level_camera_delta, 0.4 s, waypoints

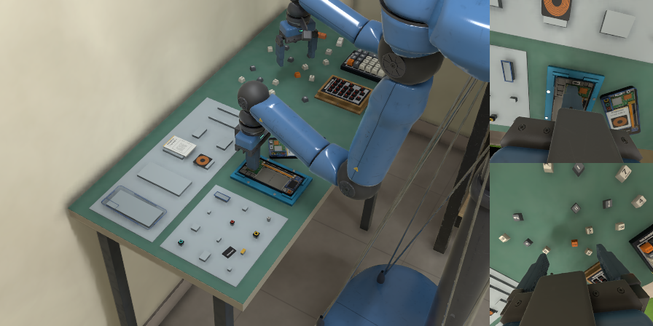R 150 1161 1609, 0 100 0, 92 0 39, 94. L 18 1201 1197, 0 100 0, 54 0 84, 0. Base. Camera 2128, 0 71 71, 100 0 0

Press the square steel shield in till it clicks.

L500507500500500500500 B500500500
